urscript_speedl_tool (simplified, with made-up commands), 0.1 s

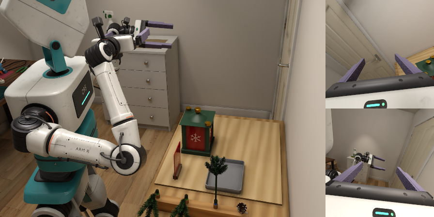R -143 319 1085, 23 7 97, 97 -9 -22, 128. L 3 436 1411, 99 14 -5, -11 46 -88, 114. Base. Camera 924, -3 50 86, 100 7 0

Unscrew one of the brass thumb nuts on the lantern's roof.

right: speedl(in_tool([0.000, 0.000, 0.000, 0.00, 0.00, 0.00]), a=5)
right: rq_move(0)
left: speedl(in_tool([0.040, 0.217, 0.189, -0.94, 0.38, 1.28]), a=5)
left: rq_move(108)
set_base([0.000, 0.000, 0.00])
